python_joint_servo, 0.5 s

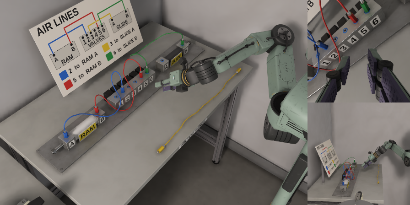R joints 59 108 -72 138 68 -77 -57, 698 97 935, 74 9 -67, -36 -79 -50, 28. Torso joints 557. Base. Camera 43 858 1879, 47 -51 -72, -73 -68 0
arm.servo_j([1.034, 1.882, -1.262, 2.402, 1.182, -1.345, -0.995])
arm.gripper.move(0.028)
torso.move(0.557)
base.move(0.000, 0.000, 0.000)

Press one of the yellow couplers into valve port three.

arm.servo_j([0.705, 1.945, -1.216, 2.257, 1.634, -1.626, -0.515])
torso.move(0.558)
